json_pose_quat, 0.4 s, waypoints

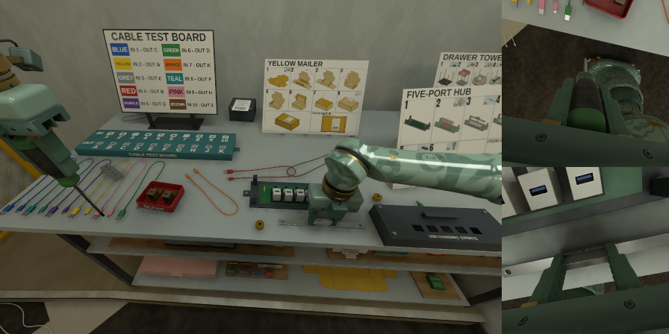R 461 -174 19, 0 0 -100, -1 -100 0, 49. L 382 322 264, 0 0 -100, -2 -100 0, 29. Base. Camera 175 4 466, 74 4 -68, 5 -100 0
{"right": {"position": [0.461, -0.174, 0.019], "rotation": [0.000, -1.000, 0.004, 0.000], "gripper": 0.049}, "left": {"position": [0.382, 0.322, 0.264], "rotation": [0.001, -1.000, 0.009, 0.000], "gripper": 0.029}, "base": [0.000, 0.000, 0.000]}

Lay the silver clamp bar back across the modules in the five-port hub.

{"right": {"position": [0.460, -0.173, 0.031], "gripper": 0.039}, "left": {"gripper": 0.019}}
